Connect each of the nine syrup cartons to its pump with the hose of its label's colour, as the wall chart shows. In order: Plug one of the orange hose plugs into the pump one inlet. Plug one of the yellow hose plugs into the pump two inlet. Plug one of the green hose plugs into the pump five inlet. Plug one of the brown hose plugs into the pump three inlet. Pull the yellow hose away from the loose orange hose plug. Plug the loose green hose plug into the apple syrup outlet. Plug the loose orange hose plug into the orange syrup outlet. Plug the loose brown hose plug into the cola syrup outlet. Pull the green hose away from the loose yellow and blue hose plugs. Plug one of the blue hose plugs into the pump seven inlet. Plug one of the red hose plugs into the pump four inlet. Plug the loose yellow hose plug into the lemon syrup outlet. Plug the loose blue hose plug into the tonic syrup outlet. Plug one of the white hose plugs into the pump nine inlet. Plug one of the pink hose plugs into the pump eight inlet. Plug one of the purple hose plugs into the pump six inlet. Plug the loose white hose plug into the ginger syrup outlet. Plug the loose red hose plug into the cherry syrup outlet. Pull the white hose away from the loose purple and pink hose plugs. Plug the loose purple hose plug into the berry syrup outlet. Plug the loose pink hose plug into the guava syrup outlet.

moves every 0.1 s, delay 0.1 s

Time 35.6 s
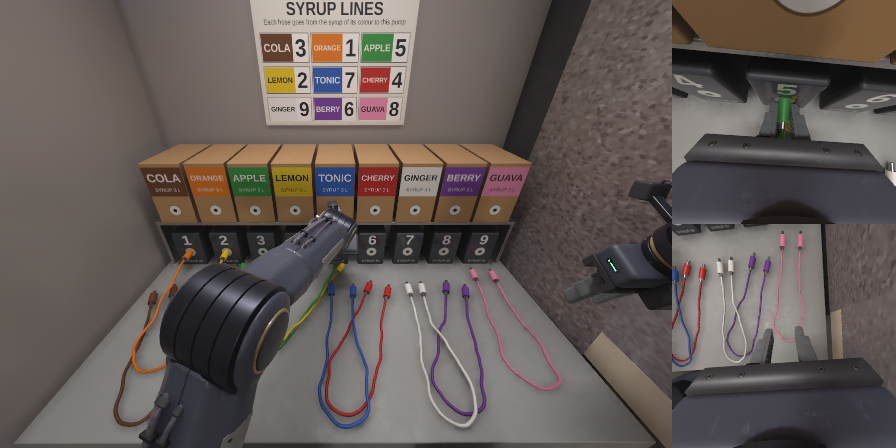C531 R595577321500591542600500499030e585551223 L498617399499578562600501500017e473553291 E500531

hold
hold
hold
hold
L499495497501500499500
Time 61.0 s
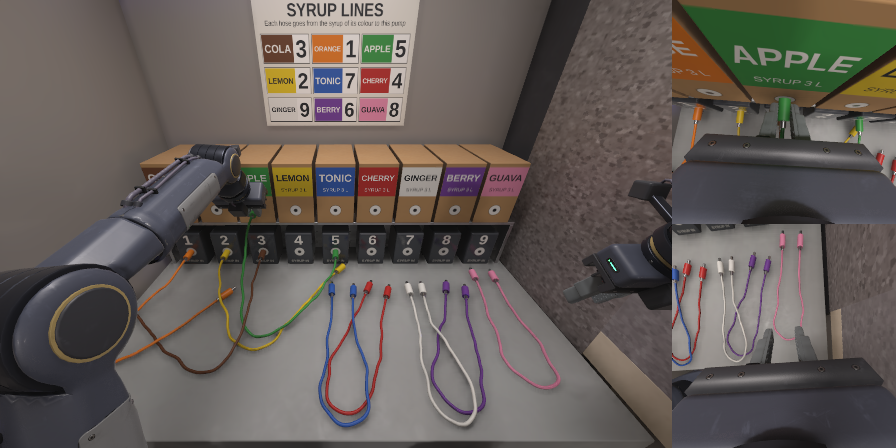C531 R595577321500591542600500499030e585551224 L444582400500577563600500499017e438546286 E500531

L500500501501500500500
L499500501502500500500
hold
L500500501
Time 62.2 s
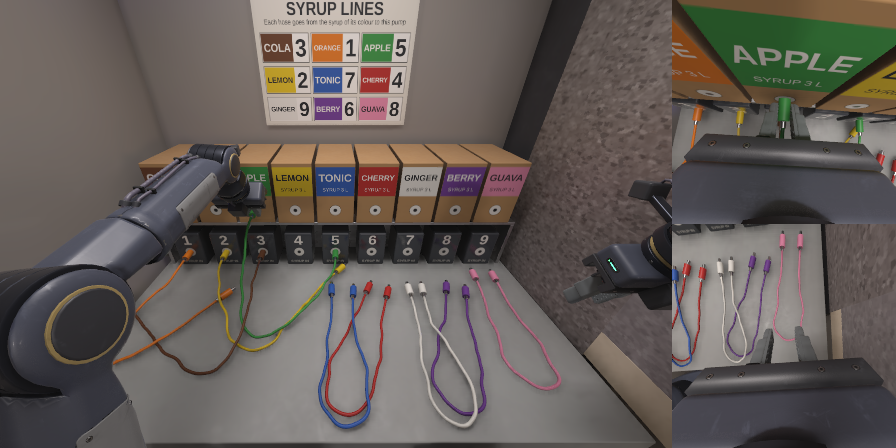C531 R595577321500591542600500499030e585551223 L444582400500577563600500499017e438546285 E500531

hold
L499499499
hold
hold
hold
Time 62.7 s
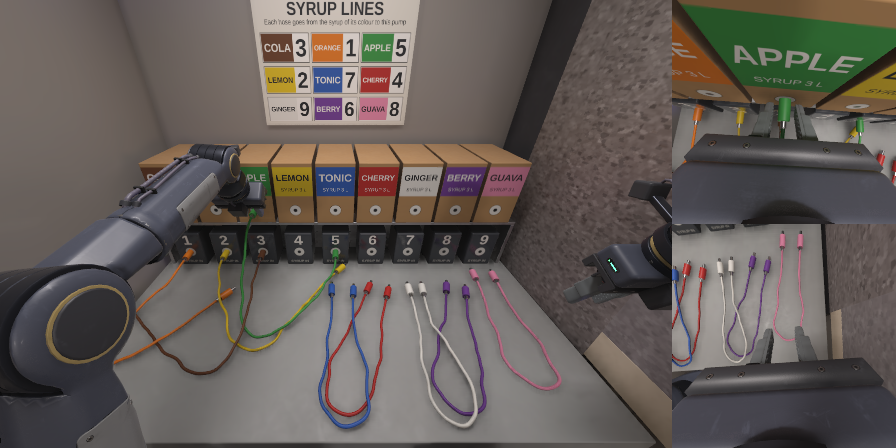C531 R595577321500591542600500499030e585551223 L444582400500578563600500499030e438546285 E500531

L500495496501500500500
L500490491502501500500
L499485480502503500500
L497484469501505500500
L495489460500510500500
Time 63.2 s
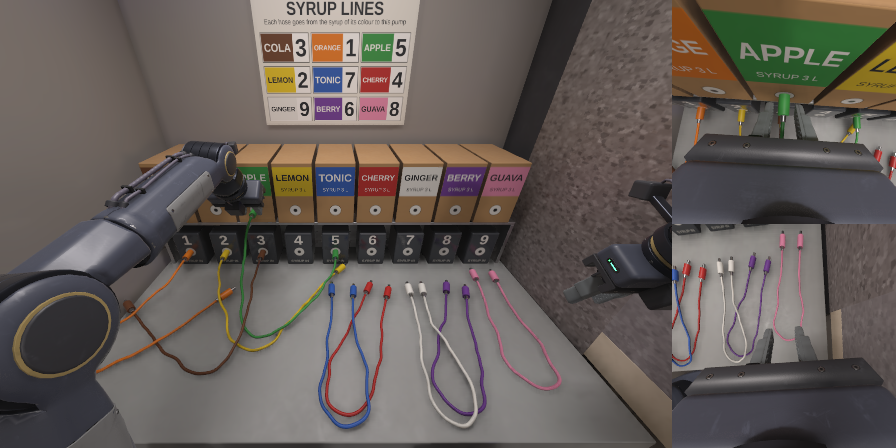C531 R595577321500591542600500499030e585551223 L444579396502576565600500498030e436544280 E500531

L493497455500514500500
L488508457500516500500
L483519464500517500500
L479530473500518500500
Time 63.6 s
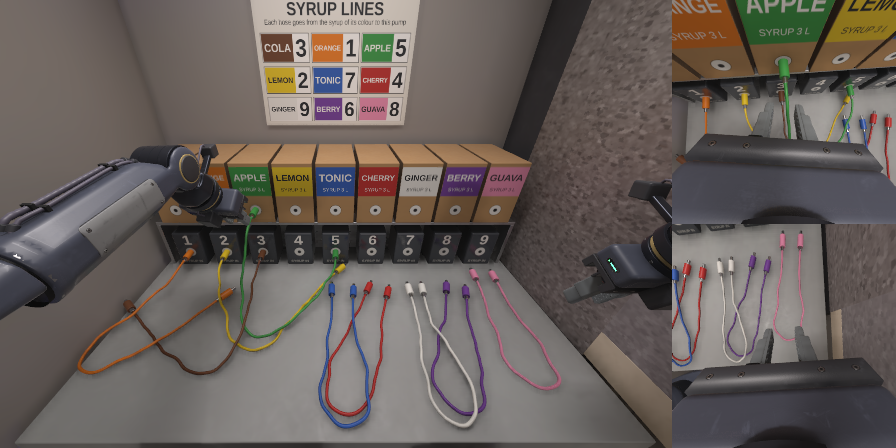C531 R595577321500591542600500499030e585551224 L441578379513576564598500479030e426542264 E500531

L474538479500518501500
L473540483500518501500
L472542483500518500500
L473541485500517500500
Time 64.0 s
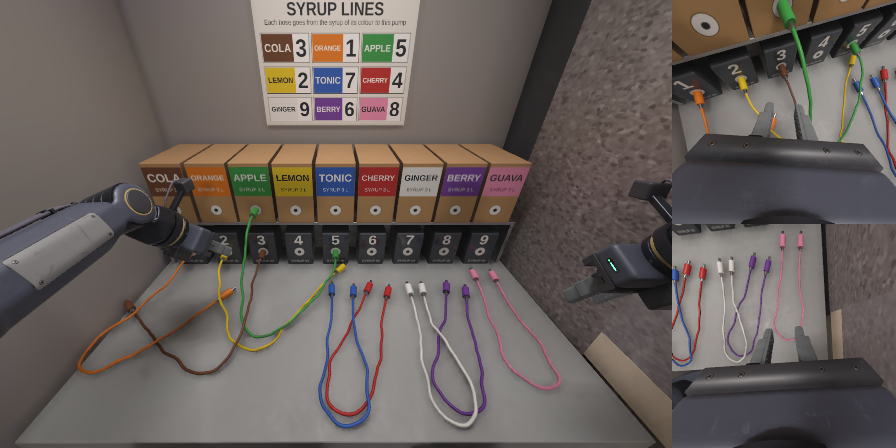C531 R595577321500591542600500499030e585551224 L433590370526576560591501458030e420543257 E500531

L477537489500516500500
L483528493500512501500
L489519496500508501500
L495509498
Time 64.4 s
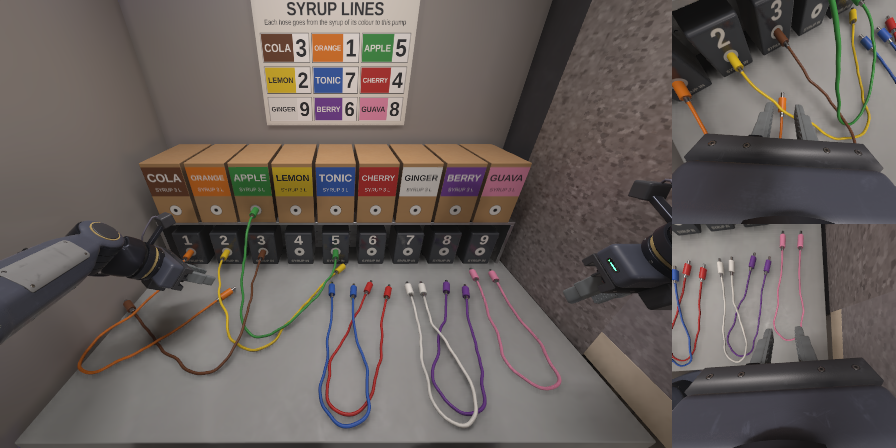C531 R595577321500591542600500499030e586551223 L422608365541576551577501437030e420543262 E500531

hold
hold
L495502491500499500500
L490506483500497500500
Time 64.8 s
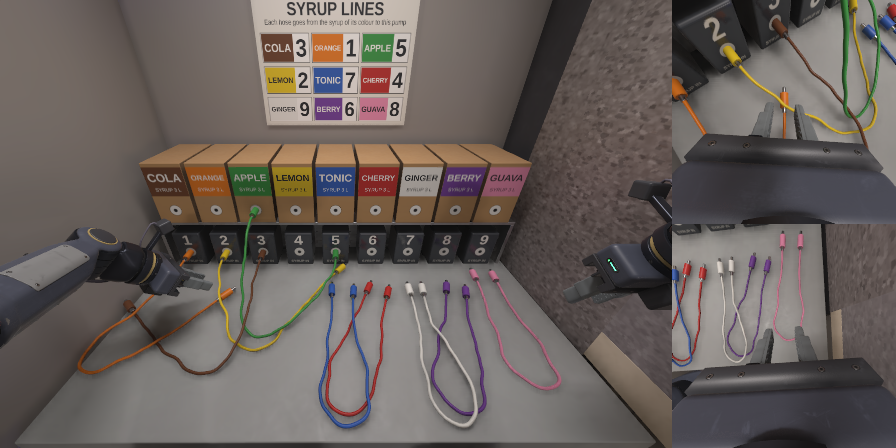C531 R595577321500591542600500499030e586551224 L420610364542576550575501434030e420544264 E500531

L486511478499495500500
L488515480499495500500
L496520491499496500500
L504522504
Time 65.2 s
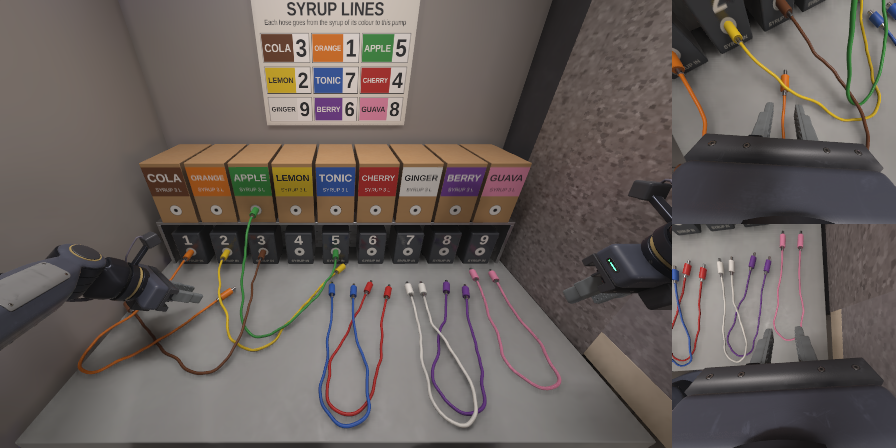C531 R595577321500591542600500499030e586551224 L416615357539576551579501438030e419543258 E500531

L508522510
L507519510
L507514509
L508509510
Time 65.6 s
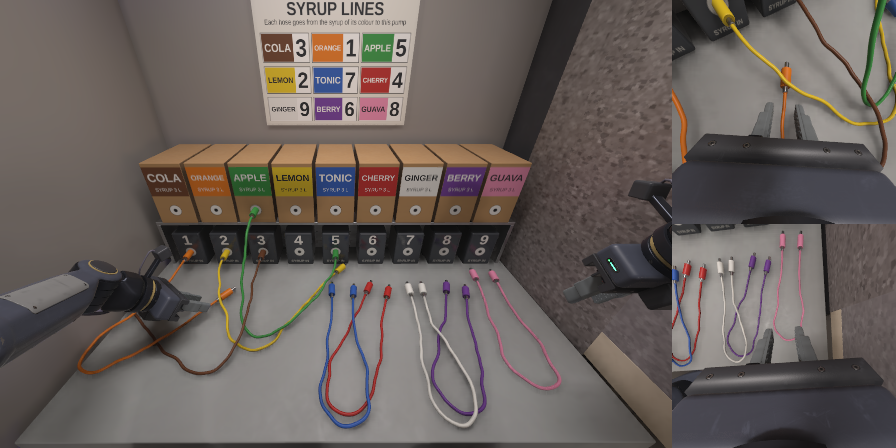C531 R595577321501591542600500499030e586551223 L418624360538577552580500440030e419544264 E500531

L510504512
L512501515
L512500516
L512501515
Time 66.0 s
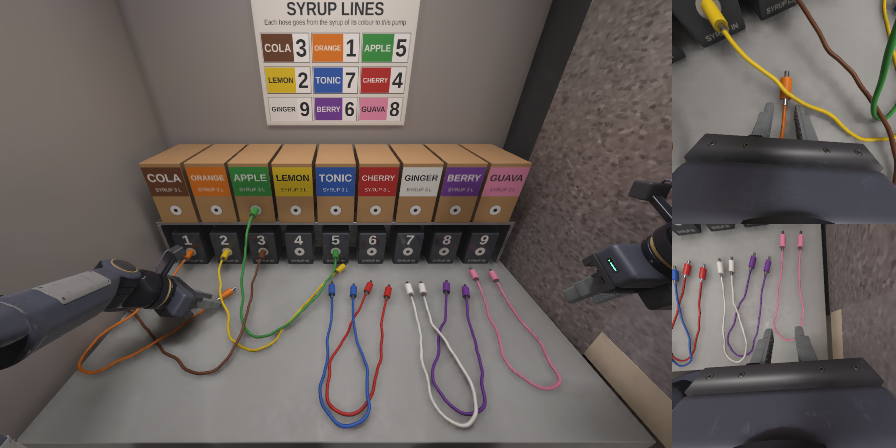C531 R595577321501591542600500499030e586551224 L422627365539577551580500440030e420545269 E500531

L509500512
L507500508
hold
L501499501
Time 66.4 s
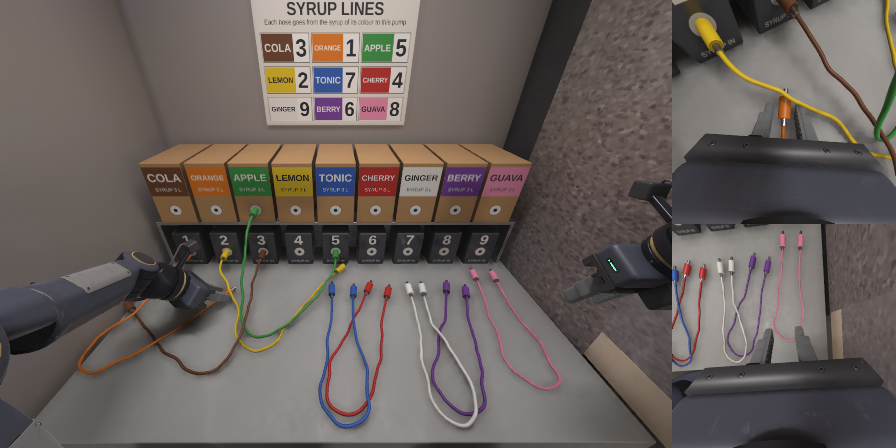C531 R595577321501591542600500499030e586551223 L426627371538577551580500440030e421546273 E500531

hold
L500499499500500500470
L500500499
hold
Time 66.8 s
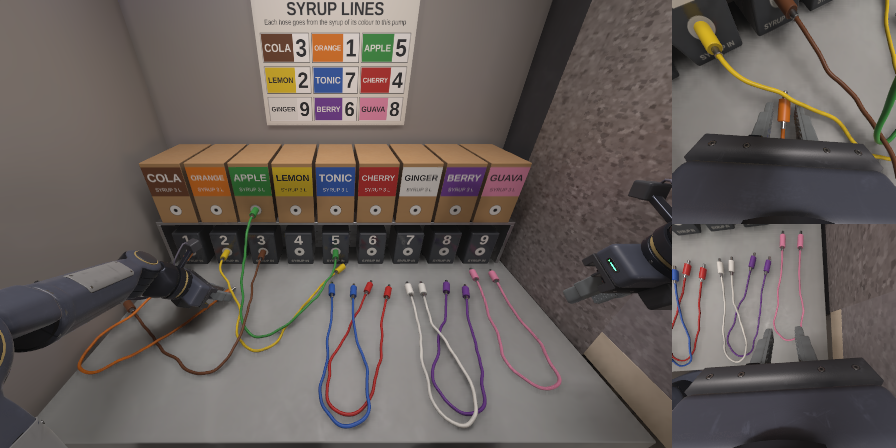C531 R595577321501591542600500499030e586551223 L426627371538577551580500440030e421546274 E500531

hold
hold
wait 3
L498498497500497500500
L495497495500494500500
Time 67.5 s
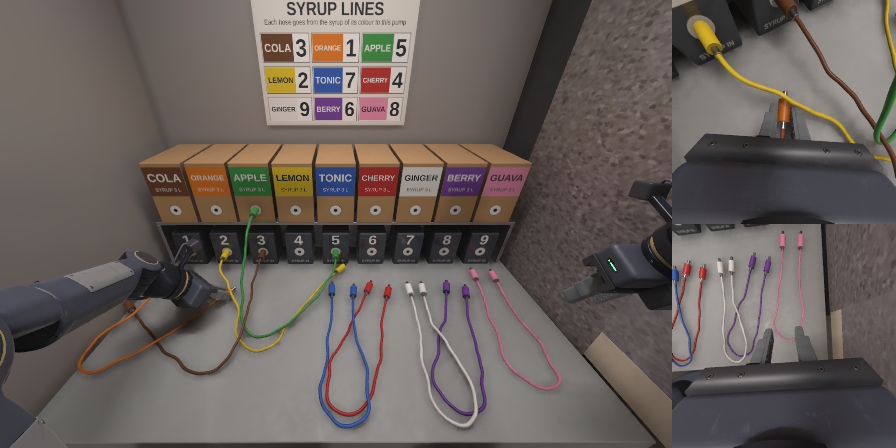C531 R595577321501591542600500499030e586551223 L426627371538577552580500440017e421546274 E500531

L492496492500489500500
L490495490500485500500
L488494487500483500500
L487492485500482500500
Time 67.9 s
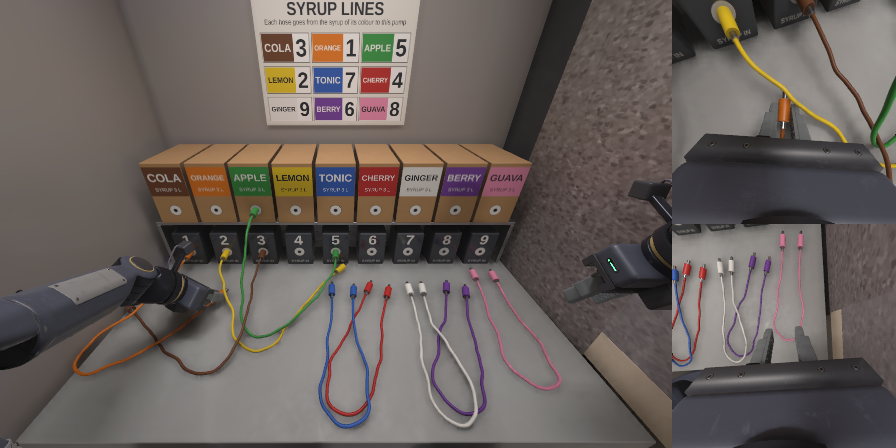C531 R595577321501591542600500499030e585551223 L423626368528577557589500455017e421544268 E500531

L488487483500485500500
L490480482500489500500
L492472487500493500500
L494466497500495500500
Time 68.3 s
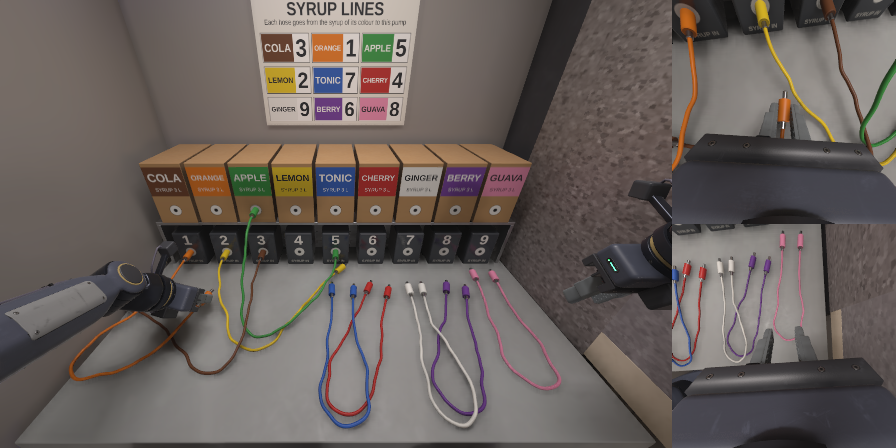C531 R595577321500591542600500499030e585551224 L418619361517577562596500474017e420543255 E500531

L497463514500494500500
L500461529500492500500
L502460538500491500500
L501460541500491500500
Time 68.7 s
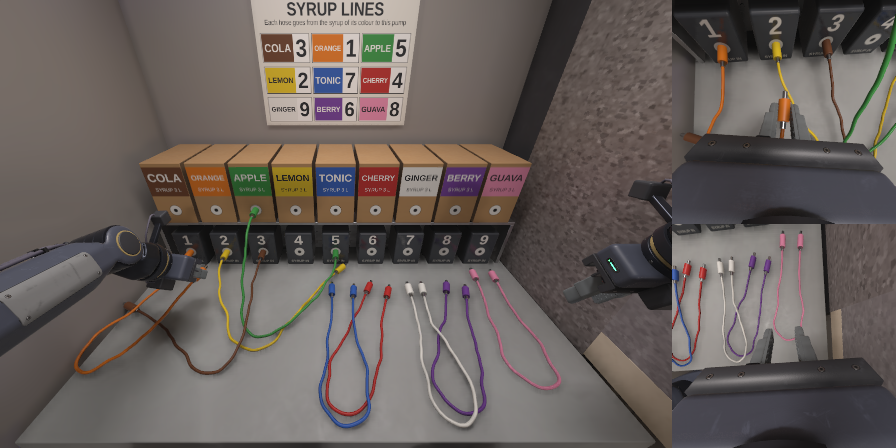C531 R595577321501591542600500499030e586551224 L417603368511577563599500483017e420543254 E500531

L501461542500491500500e519499537
L501463540501492500500
L502467537501493500500
L500475531501494500500
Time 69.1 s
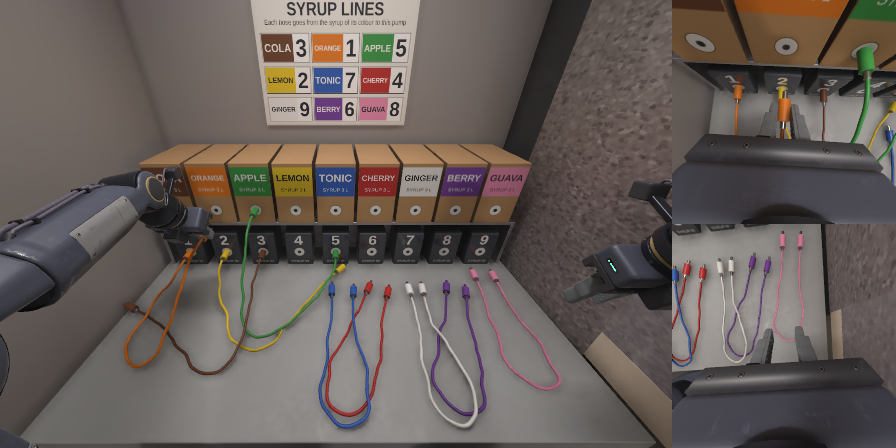C531 R595577321501591542600500499030e585551223 L418587386503577564600500496017e427543269 E500531

L500485521
L500492512
L499496505
hold
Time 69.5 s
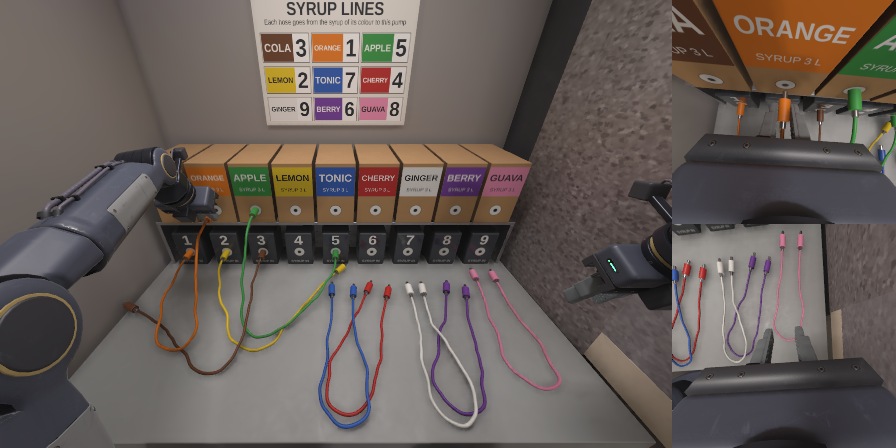C531 R595577321501591542600500499030e585551223 L418582394500577564600500500017e431545279 E500531

hold
hold
L500500500
L500500503
L500500504
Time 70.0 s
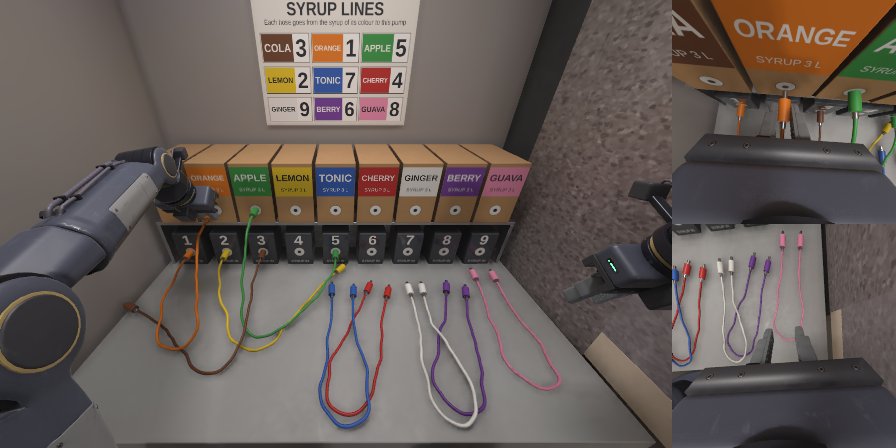C531 R595577321500591542600500499030e585551223 L418582395500576565600500499017e431545280 E500531

L500499505
L500499505
L500499505
L500500505
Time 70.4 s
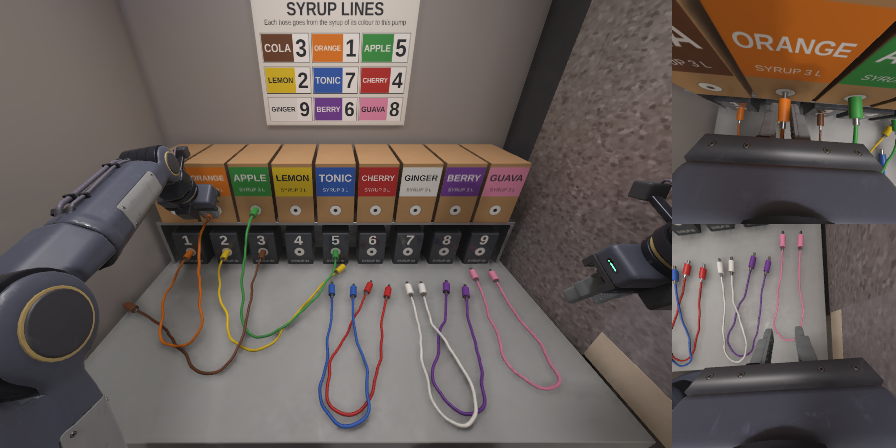C531 R595577321500591542600500499030e585551224 L418582397500576564600500499017e431546283 E500531

L500500506
L500500507
L500500507
L500500509
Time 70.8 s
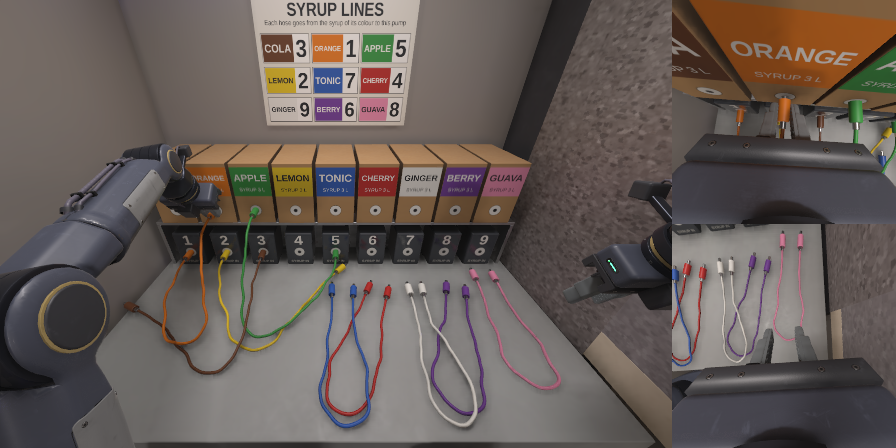C531 R595577321500591542600500499030e585551224 L418582399500577564600500499017e432547285 E500531

L500500510
L500500512
L500500511
L500500513
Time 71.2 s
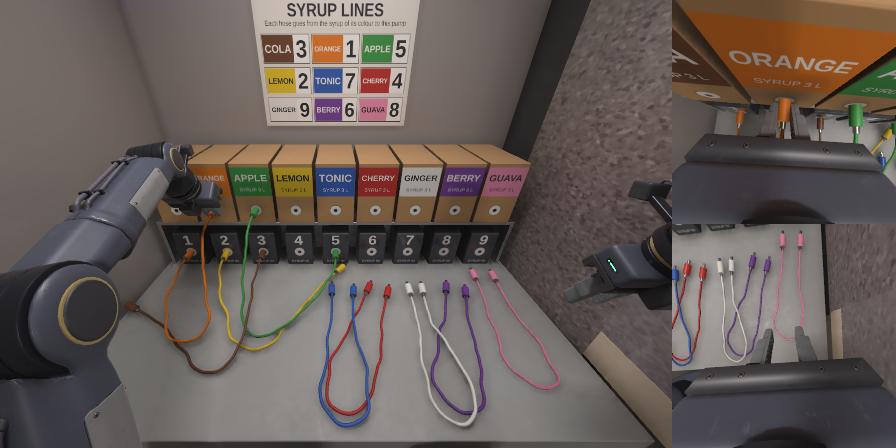C531 R595577321500591542600500499030e585551224 L418582401500578563600500499017e432548288 E500531

L500501501500500500500
L500500501502500500500
hold
hold
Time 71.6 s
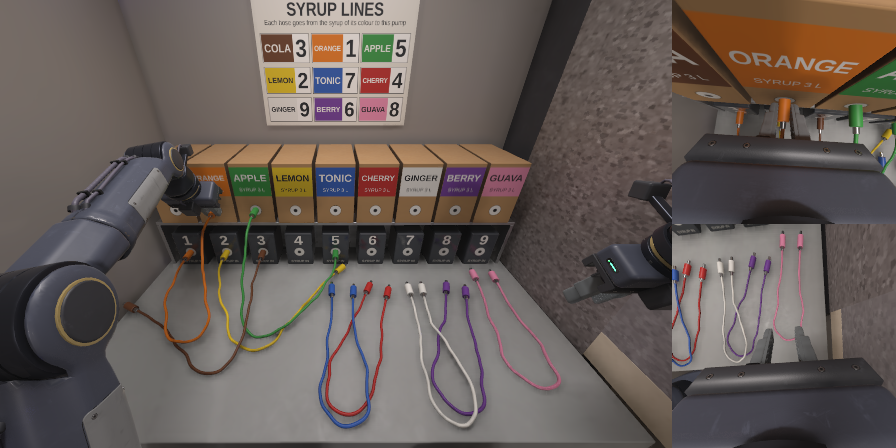C531 R595577321500591542600500499030e585551224 L418582400500577563600500499017e432548287 E500531

hold
hold
L500500500500500500500
hold
hold
hold
hold
L500499499
hold
hold
hold
L500499499500500500513
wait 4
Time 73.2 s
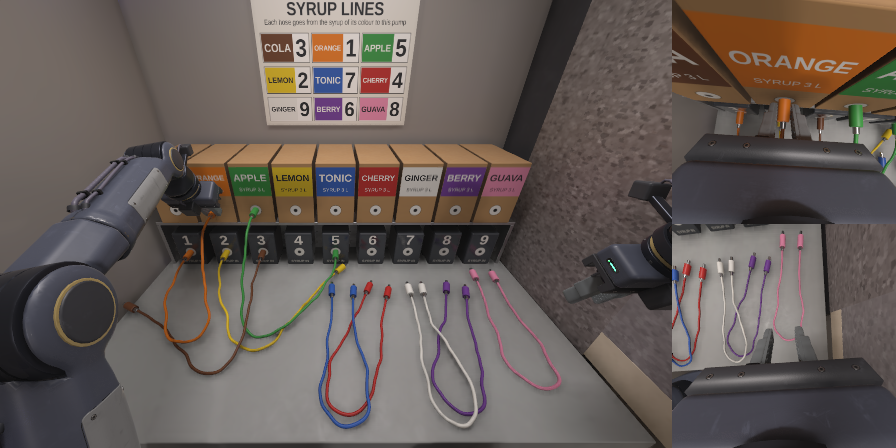C531 R595577321500591542600500499030e585551223 L418582400500578563600500500026e432548287 E500531

hold
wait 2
L500495496501500500500
L499490493502499500500
L494486487501497500500
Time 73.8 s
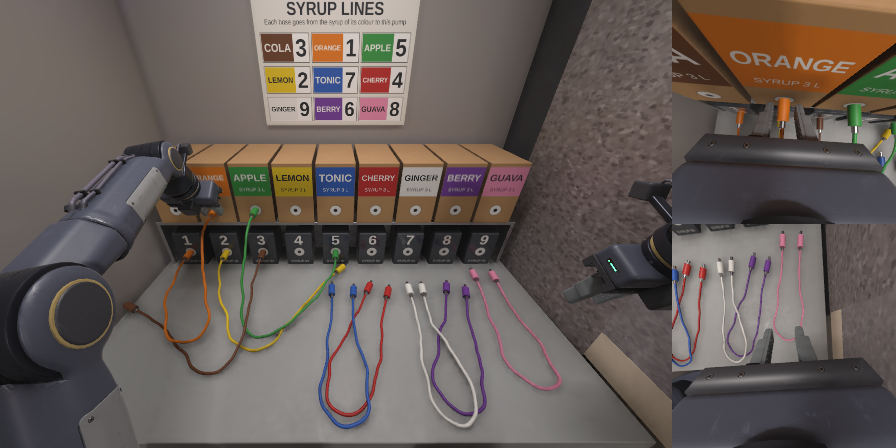C531 R595577321500591542600500499030e585551223 L418581399500577564600500500030e432547286 E500531

L489486483500494499500
L482493480500489499500
L477502478500485500500
L475510476500483500500
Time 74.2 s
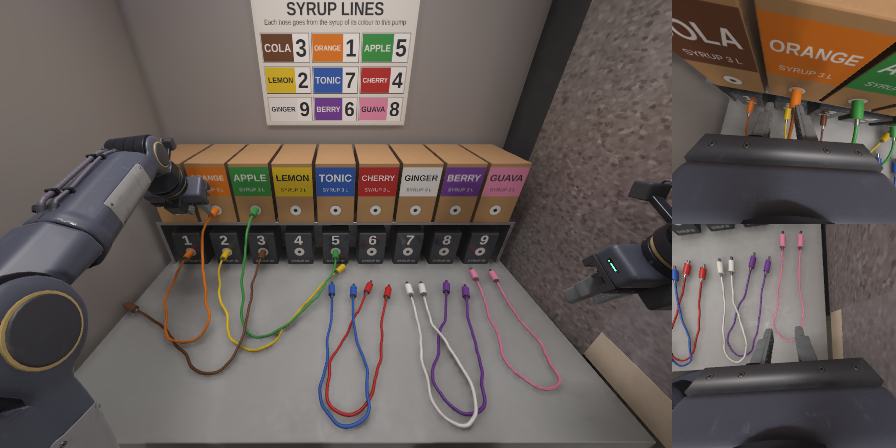C531 R595577321500591542600500499030e585551223 L412577392493577564599499512030e431545280 E500531

L476514473500482500500
L476515470500481500500
L477515470500481500500
L477515470500481500500
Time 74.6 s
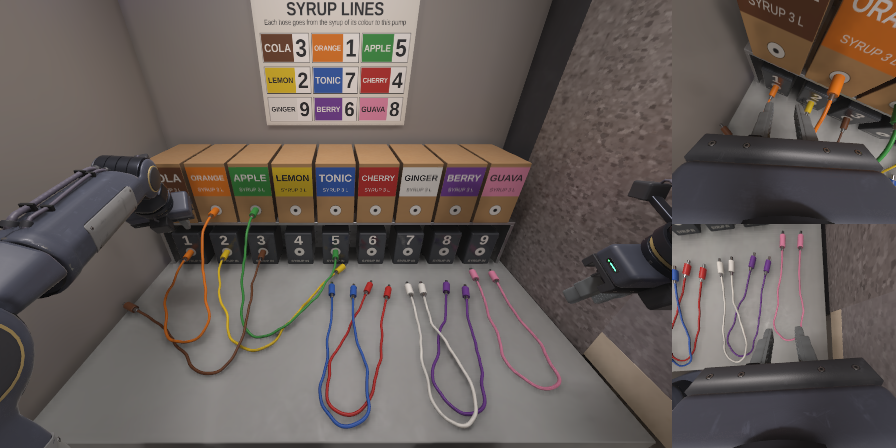C531 R595577321500591542600500499030e585551223 L403582383478577561594499534030e430542270 E500531

L477515471500481500500
L477515470500482500500
L477516470500482500500
L478516470500481500500
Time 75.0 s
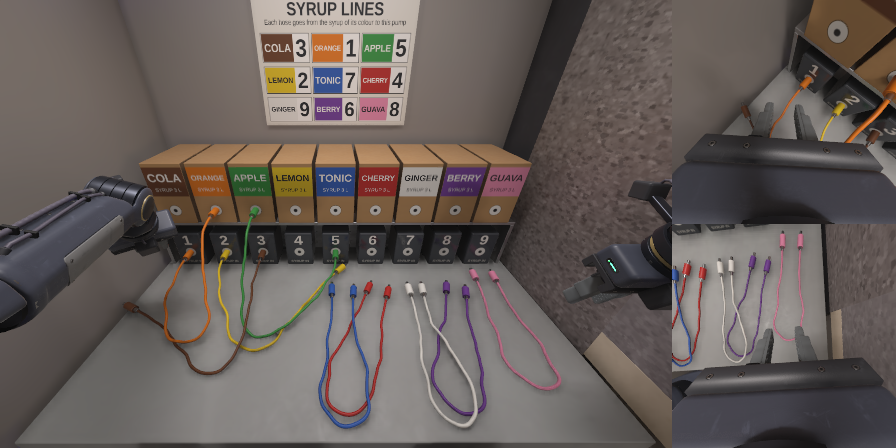C531 R595577321500591542600500499030e585551224 L392590369461576552579499561030e428541262 E500531

L478518472500480500500
L480522478500481500500
L483526484500482499500
L487529491500482500500
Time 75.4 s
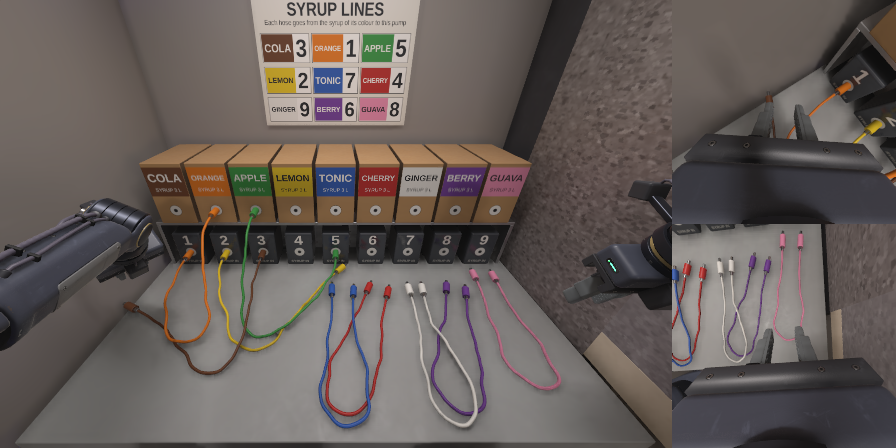C531 R595577321500591542600500499030e586551224 L383599359449576539560499580030e427541259 E500531

L489529495500483500500
L492523497500488500500
L495515498500492500500
L498507498
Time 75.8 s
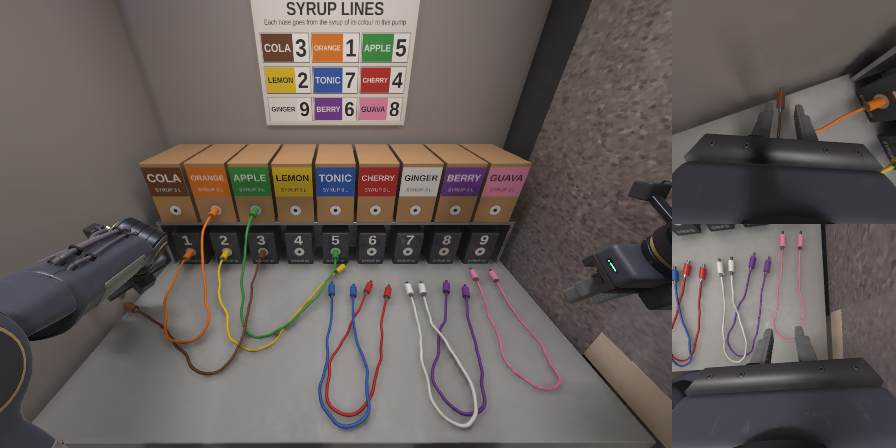C531 R595577321501591542600500499030e585551223 L379610357442576528541498591030e433541268 E500531

hold
hold
hold
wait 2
L496507501500500500492
